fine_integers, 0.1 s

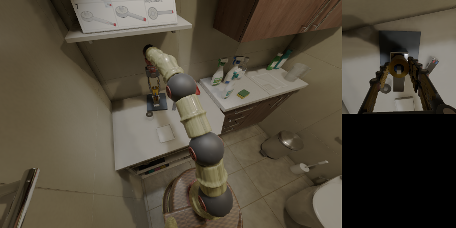R 778 151 163, 0 0 -100, -1 -100 0, 49. Base. Camera 54 177 756, 60 -13 -79, -21 -98 0
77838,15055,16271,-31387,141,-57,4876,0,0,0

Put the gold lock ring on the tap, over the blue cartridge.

77758,15110,15789,-31382,143,-64,3671,-1,1,0
